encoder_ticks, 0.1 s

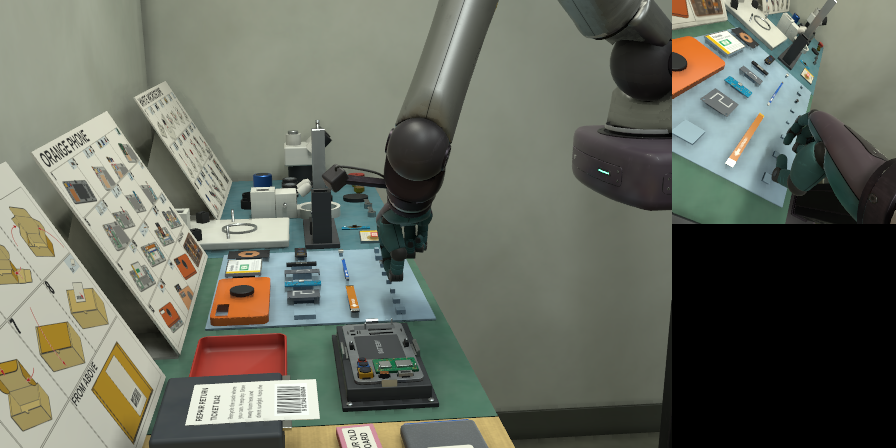R joints -22 50 8 103 131 -58 -26, 457 86 43, 0 -2 -100, 3 -100 2, 8, tips 18 31 106, 18 63 108, 6 44 74, -10 40 66, -22 40 59. Torso joints 719. Base. Camera 589 1148 406, -5 -97 -25, -100 6 -2
1802,2618,2140,3220,3544,1385,1755,8,18,31,106,18,63,108,6,44,74,-10,40,66,-22,40,59,719,0,0,2048

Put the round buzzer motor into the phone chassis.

1875,2587,2092,3299,3478,1470,1737,8,18,30,107,18,63,108,6,43,74,-10,40,65,-22,40,59,720,0,0,2048
